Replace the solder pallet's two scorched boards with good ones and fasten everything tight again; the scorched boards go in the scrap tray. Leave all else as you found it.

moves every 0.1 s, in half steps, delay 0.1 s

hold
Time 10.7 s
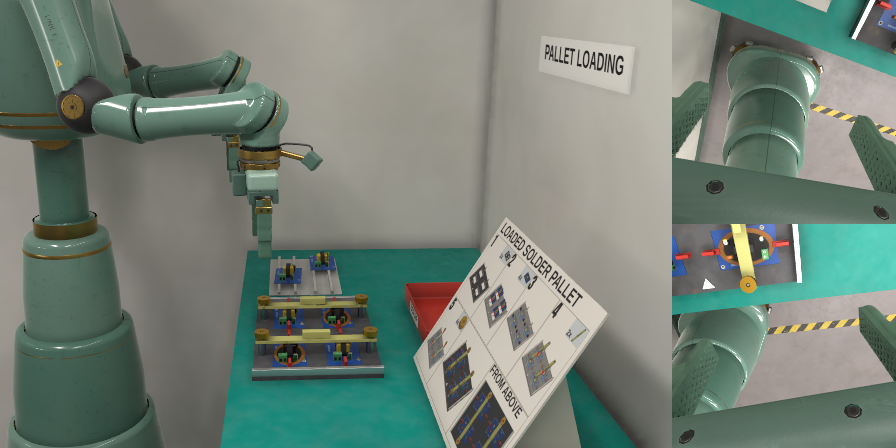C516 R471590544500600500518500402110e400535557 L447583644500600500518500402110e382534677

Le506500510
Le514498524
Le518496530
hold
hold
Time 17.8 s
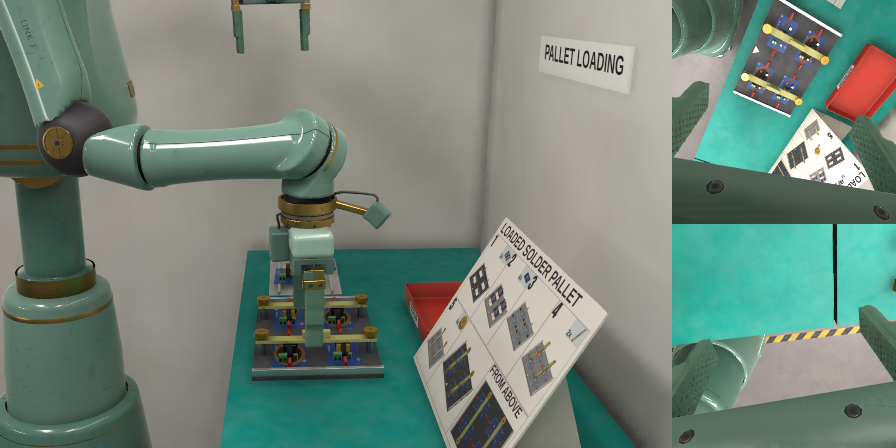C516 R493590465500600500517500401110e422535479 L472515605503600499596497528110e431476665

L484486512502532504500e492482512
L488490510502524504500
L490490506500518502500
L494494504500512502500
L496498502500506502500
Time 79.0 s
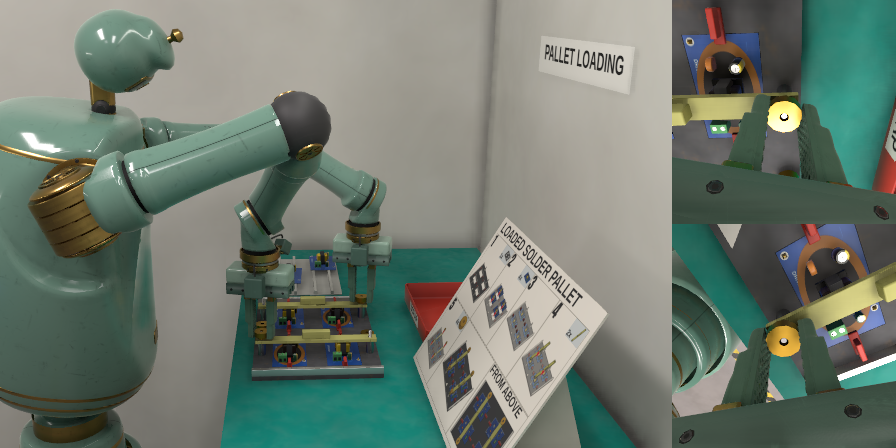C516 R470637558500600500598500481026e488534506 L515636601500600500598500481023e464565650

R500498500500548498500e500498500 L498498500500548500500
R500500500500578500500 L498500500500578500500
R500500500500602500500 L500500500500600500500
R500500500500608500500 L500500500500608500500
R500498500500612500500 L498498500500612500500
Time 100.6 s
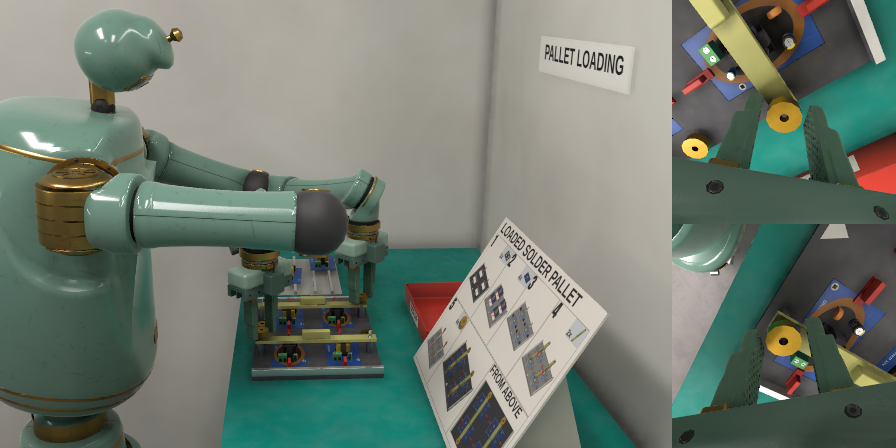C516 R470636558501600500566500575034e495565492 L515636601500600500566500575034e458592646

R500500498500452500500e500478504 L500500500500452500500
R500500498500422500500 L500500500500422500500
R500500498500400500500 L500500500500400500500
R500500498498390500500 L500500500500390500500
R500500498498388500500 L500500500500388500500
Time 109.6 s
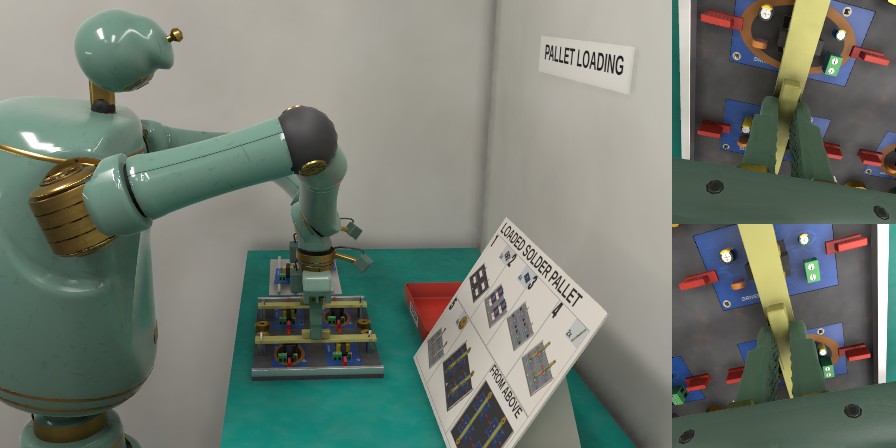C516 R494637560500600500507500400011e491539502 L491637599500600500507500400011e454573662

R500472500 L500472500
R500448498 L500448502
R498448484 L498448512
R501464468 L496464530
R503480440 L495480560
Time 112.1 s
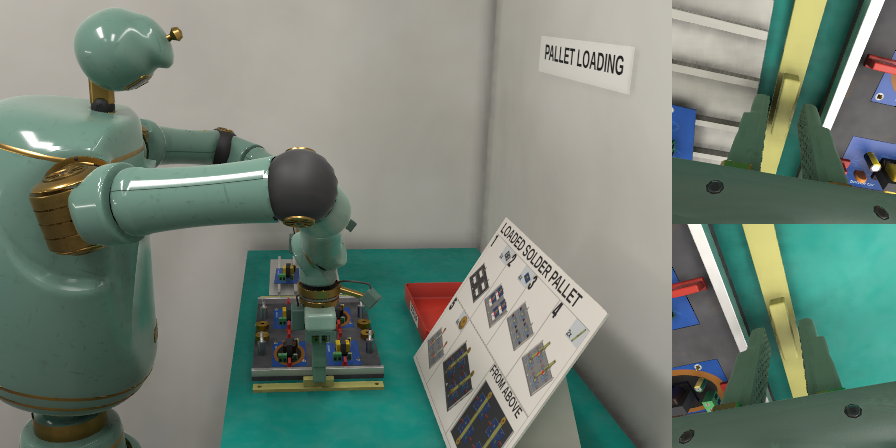C516 R496640531500600500507500400024e491547471 L489641629500600500507500400024e435574677

R500442500 L494446480500490500500
R500464498500500500500 L491470464500480500540
R500482500 L489488454500474502530
L489496456500476502500
L492500474500484500500
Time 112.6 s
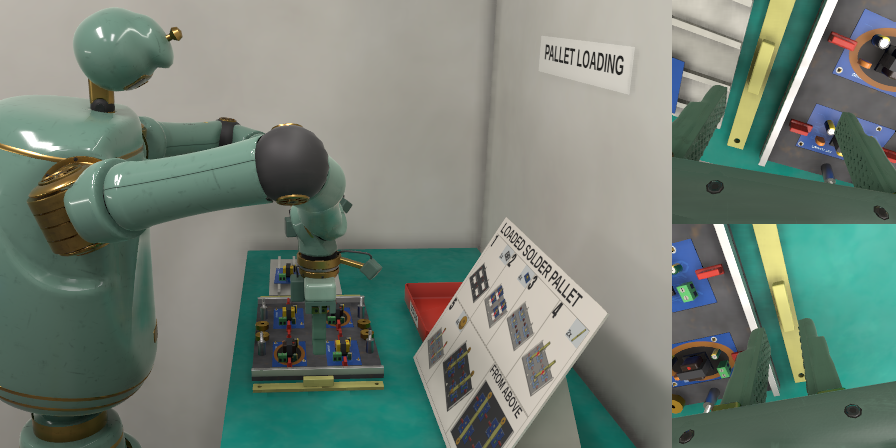C516 R496629531500600500507500400024e488540468 L487631622500600500520500402085e438568676

hold
hold
hold
B500500495
B500502481
B500504463
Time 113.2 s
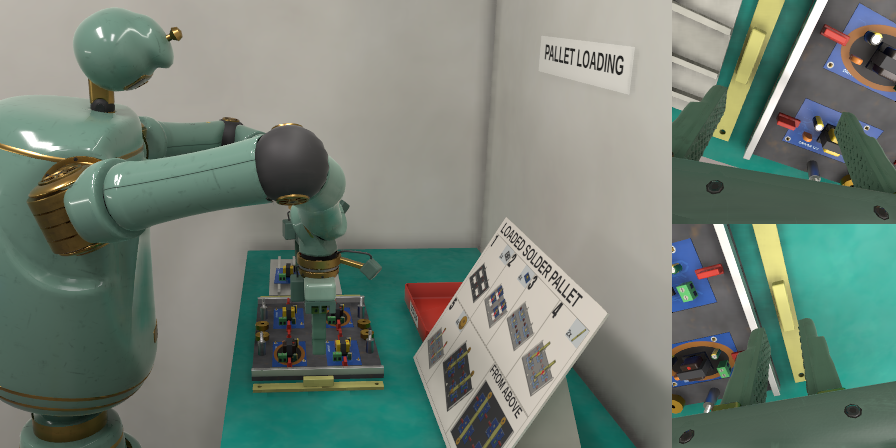C516 R496630531500600500507500400024e488540468 L486631619500600500526500404085e440568674

B501505450
B501505447
B500505452
R498498500 L498498500 B500503467
B500501485
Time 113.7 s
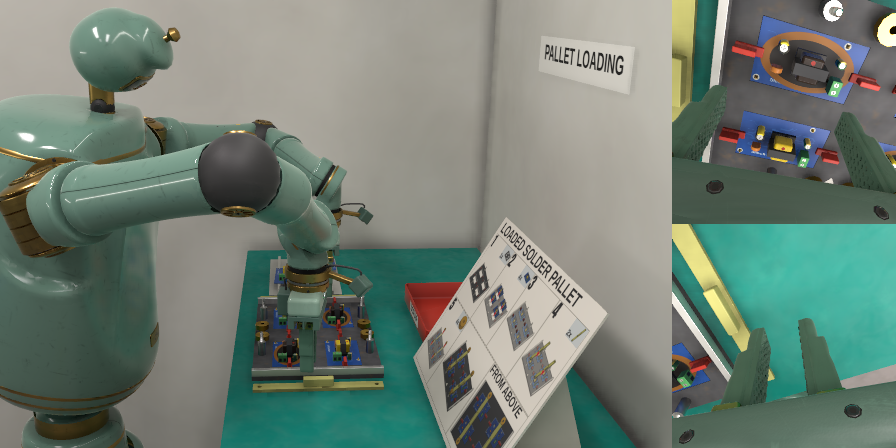C516 R491630515500600500490500401024e473540454 L497631603500600500509500400085e461568666

hold
hold
hold
hold
L500516500
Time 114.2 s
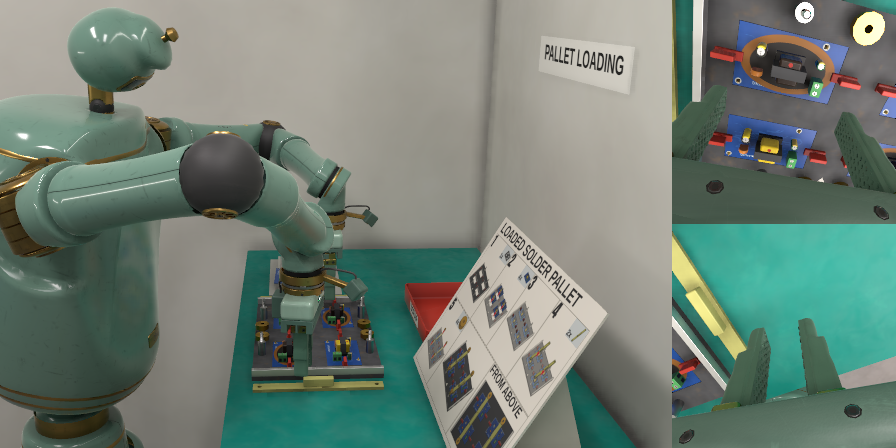C516 R490629512500600500487500401024e470540452 L498631600500600500507500400085e464568664

L500534500
L500544500
L498544500
L498536500
L500522500
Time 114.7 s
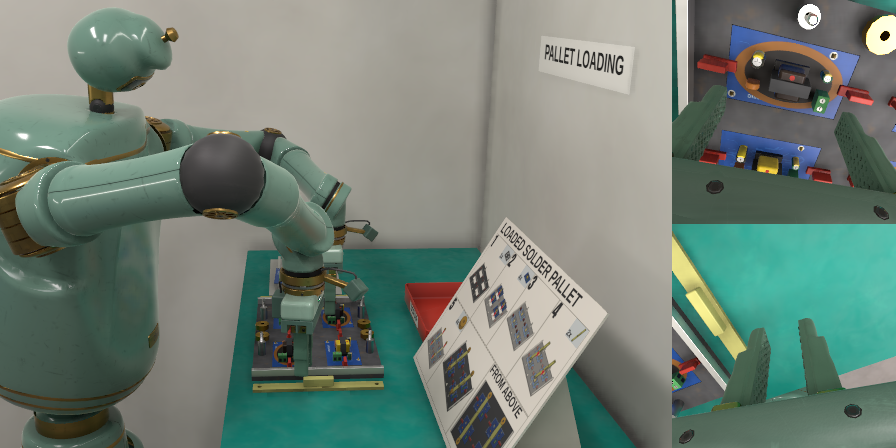C516 R490629512500600500487500401024e471540452 L498639600500600500507500400085e464573663

L506510500
L512504502
L516500502
L516500500
L514500500
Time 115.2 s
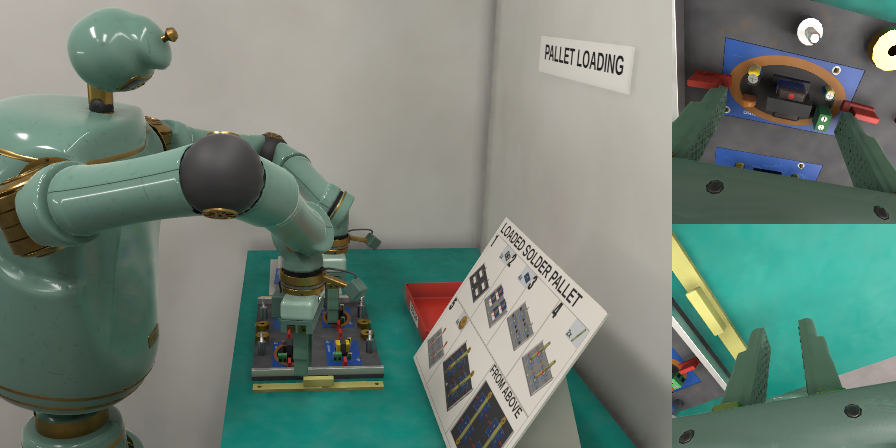C516 R490629512500600500487500401024e471540452 L500643600500600500507500400084e464574662

L508500500500500500510
L504498500
hold
hold
hold
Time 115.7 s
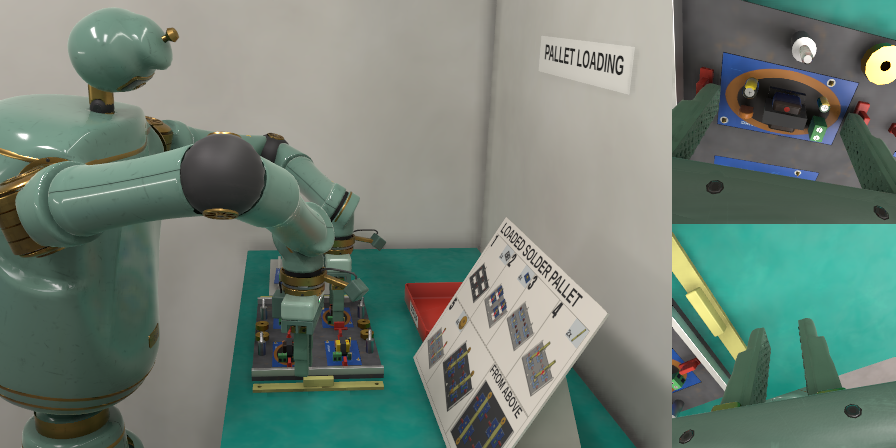C516 R490630512500600500487500401024e471540452 L502643600500600500507500400094e465574661

L496492500
L494486500502500500490
L494486500502500498490
L496492500500500498494
hold
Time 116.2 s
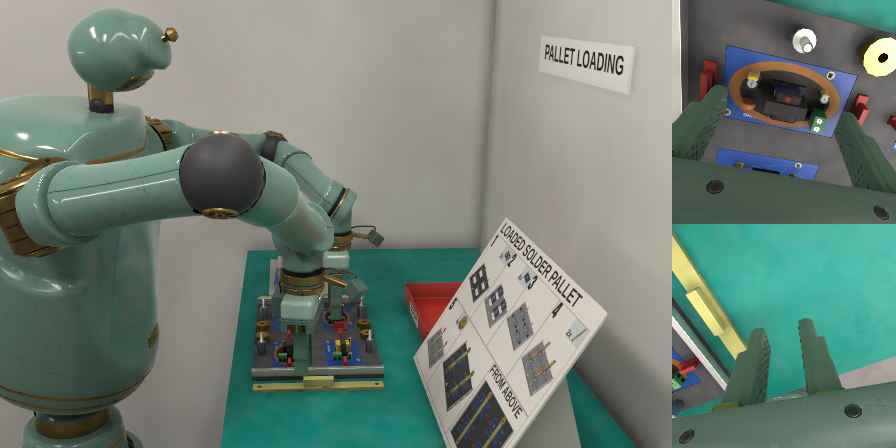C516 R490629512500600500487500401024e471540452 L501641600500600500507500400078e465573662

hold
L500500500500500500460
L500498500500500500460
L500498500500500500477
hold
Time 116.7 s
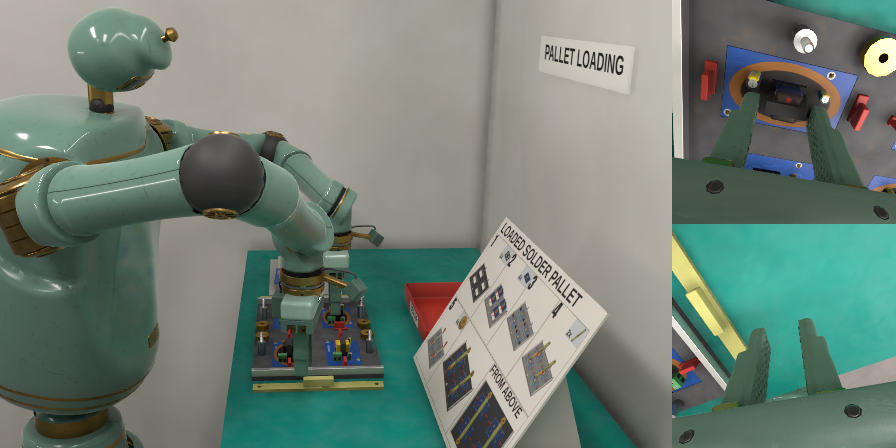C516 R490629512500600500487500401024e471540452 L502641600500600500507500400029e465573662

hold
hold
L498500500500500500493
L498500500500500500504
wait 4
L498490500
L498476500
L500456500
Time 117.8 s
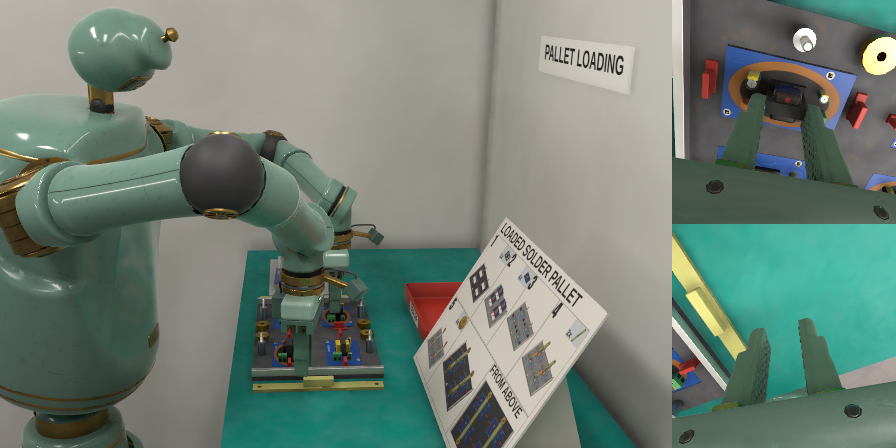C516 R490629512500600500487500401024e471540452 L502640600500600500507500400029e465573662

L502442500
L512444502
L528456508
L554476515
L580490519
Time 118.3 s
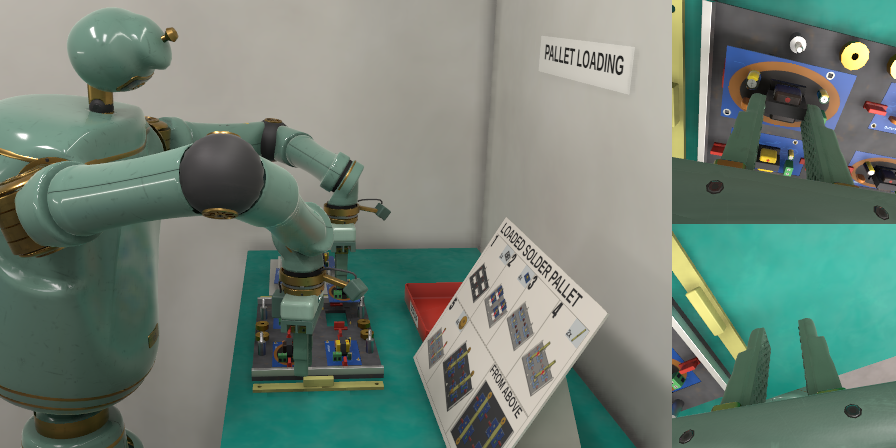C516 R490629512500600500487500401024e471540452 L505628601500600500507500400029e465566662

L596498524
L606500528
L610500530500498498500
L610500528
L602502526
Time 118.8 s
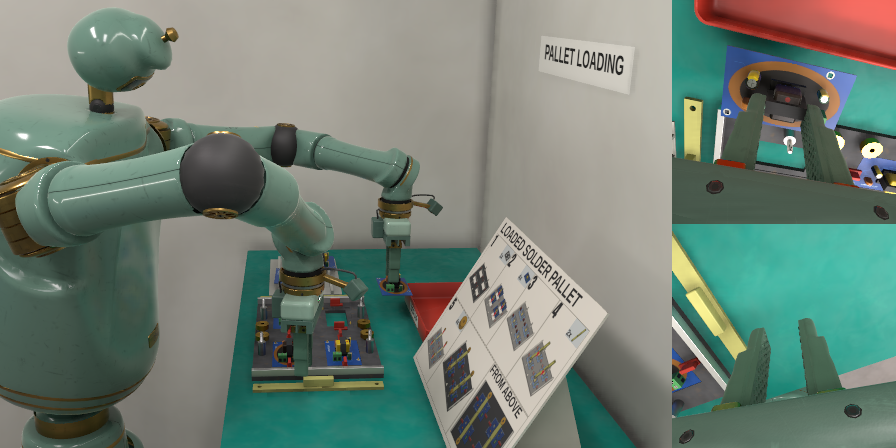C516 R490629512500600500487500401024e471540452 L533627608499600499508499400029e473567652

L592504523502500496500
L564510519
L538514511
L518510506
L506504502
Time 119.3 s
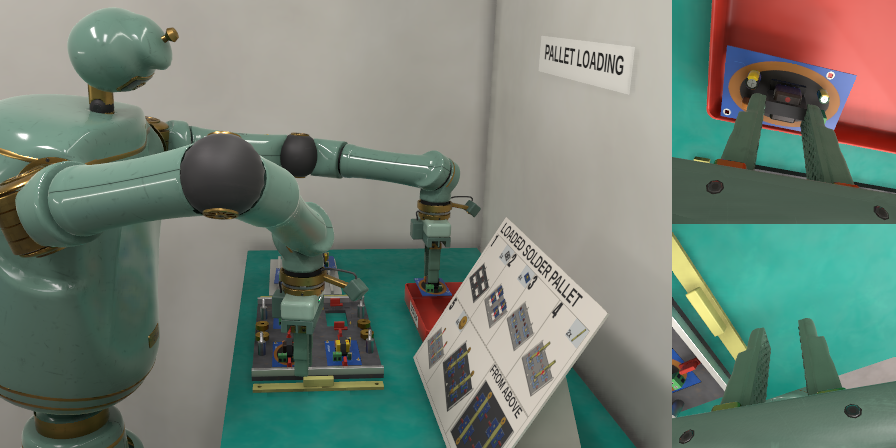C516 R490629512500600500487500401024e471540452 L551629613500600500508500400029e482569635

hold
hold
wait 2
L498516498
L498534498
L498544498
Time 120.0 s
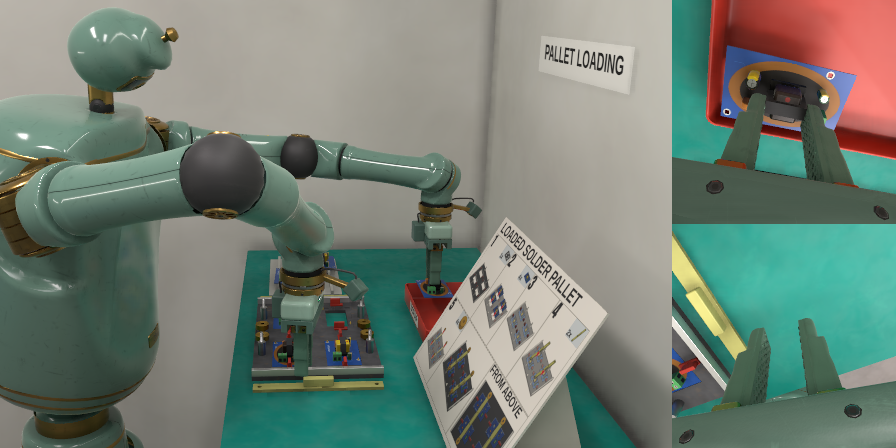C516 R490629512500600500487500401024e471540452 L552631613500600500508500400029e482570634

L500546500
L500536500
L500522500
L498510500
L498504500500500500515
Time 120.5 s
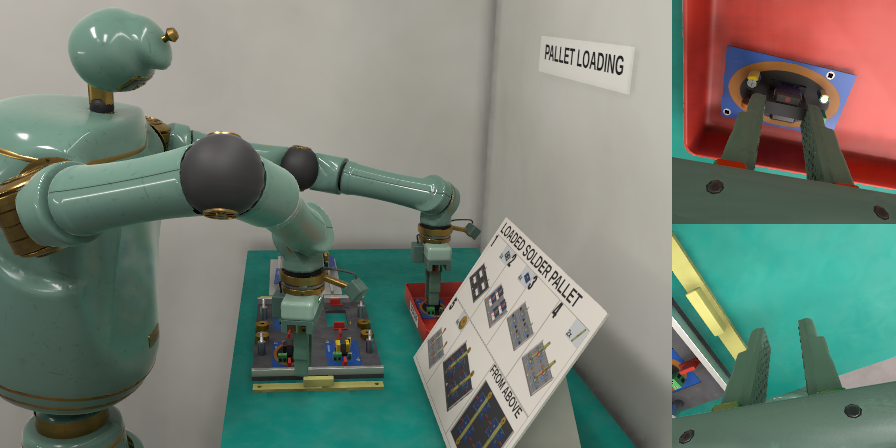C516 R490629512500600500487500401024e471540452 L552641613500600500508500400029e482576631

hold
hold
hold
hold
hold
L500488500
